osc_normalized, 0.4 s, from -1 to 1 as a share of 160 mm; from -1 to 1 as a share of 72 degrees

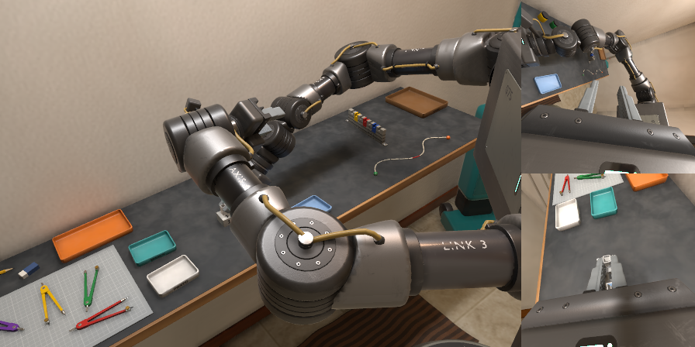R 688 -127 44, 57 52 -64, 67 -74 0, 12. L 542 -43 339, -42 -86 -29, -60 3 80, 36. Camera 397 674 752, 19 -78 -59, -98 -18 -8

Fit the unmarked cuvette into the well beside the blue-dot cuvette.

[-0.010, -0.010, 0.025, 0.000, 0.000, 0.000, 0.52, 0.000, 0.000, 0.000, 0.000, 0.000, 0.000, 0.35]
